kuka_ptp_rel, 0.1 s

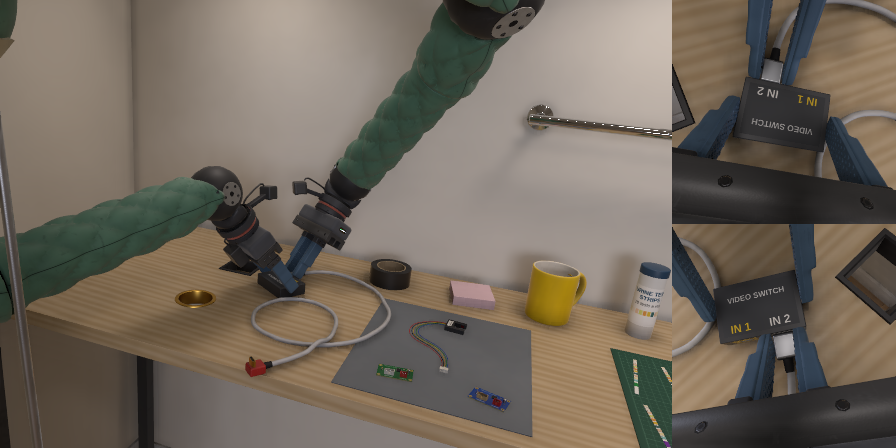R joints 75 17 -123 58 -45 65 -125, 795 -75 807, -48 32 -82, 55 83 1, 19. L joints 6 -7 -18 93 7 -64 162, 744 -62 808, 50 -35 -79, -57 -82 1, 79. Torso joints 908. Camera -111 -427 1200, 91 28 -29, 32 -94 9

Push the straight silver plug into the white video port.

R: GRIP(35.6)
L: GRIP(100.0)
